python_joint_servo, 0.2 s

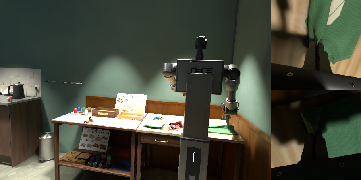R joints 22 8 4 70 -24 -104 105, 500 -358 860, -21 -18 -96, -98 -1 21, 4. L joints 63 -6 -104 39 -64 10 48, 493 2 861, -25 -21 -95, -97 -1 25, 4. Torso joints 935. Base. Camera -1613 79 1423, 96 27 -12, 27 -96 3
right.servo_j([0.380, 0.140, 0.069, 1.217, -0.424, -1.814, 1.833])
right.gripper.move(0.004)
left.servo_j([1.103, -0.106, -1.815, 0.677, -1.115, 0.176, 0.845])
left.gripper.move(0.004)
torso.move(0.935)
base.move(0.000, 0.000, 0.000)

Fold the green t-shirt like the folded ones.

right.servo_j([0.403, 0.143, 0.058, 1.167, -0.420, -1.817, 1.833])
right.gripper.move(0.001)
left.servo_j([1.103, -0.174, -1.897, 0.532, -1.117, 0.296, 0.807])
left.gripper.move(0.001)
torso.move(0.936)
